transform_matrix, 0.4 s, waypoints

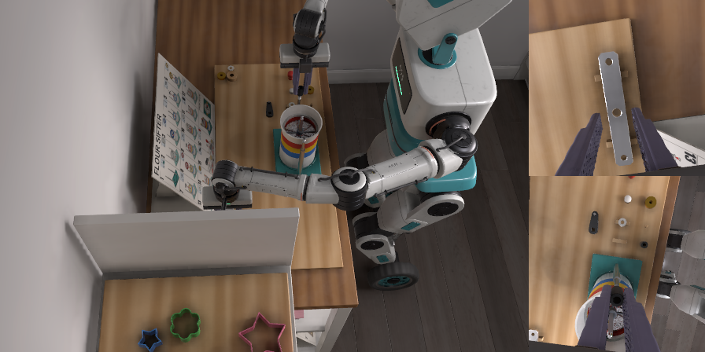R 415 -28 253, 0 0 -100, -100 0 0, 16. L 631 289 64, 0 -1 -100, 100 0 0, 41. Base. Camera 602 1020 1569, -5 -50 -86, -100 5 2
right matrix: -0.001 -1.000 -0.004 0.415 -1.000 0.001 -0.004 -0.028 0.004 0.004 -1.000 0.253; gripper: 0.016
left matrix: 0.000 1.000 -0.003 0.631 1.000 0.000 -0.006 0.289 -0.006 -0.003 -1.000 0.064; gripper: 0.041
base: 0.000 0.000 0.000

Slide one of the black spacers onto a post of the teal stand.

right matrix: -0.001 -1.000 -0.002 0.415 -1.000 0.001 -0.003 -0.028 0.003 0.002 -1.000 0.222; gripper: 0.001
left matrix: 0.000 1.000 -0.003 0.631 1.000 0.000 -0.006 0.288 -0.006 -0.003 -1.000 0.064
